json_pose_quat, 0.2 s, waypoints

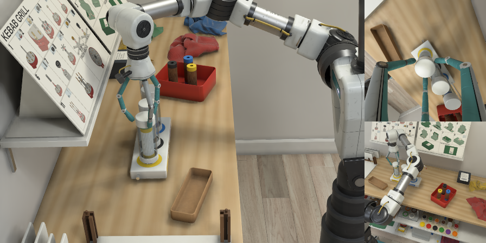R 631 1 188, 0 0 -100, 45 -89 0, 61, tips 0 -37 199, 32 18 199, -32 19 199. Base. Camera 401 1331 1042, 8 -84 -54, -100 -6 -5
{"arm": {"position": [0.631, 0.001, 0.188], "rotation": [0.001, -0.973, -0.232, 0.000], "gripper": 0.061, "thumb": [0.000, -0.037, 0.199], "index": [0.032, 0.018, 0.199], "middle": [-0.032, 0.019, 0.199]}, "base": [0.000, 0.000, 0.000]}

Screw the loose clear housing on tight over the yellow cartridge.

{"arm": {"position": [0.630, 0.001, 0.188], "rotation": [0.001, -0.862, -0.507, 0.000], "index": [0.032, 0.019, 0.199], "middle": [-0.032, 0.018, 0.199]}}
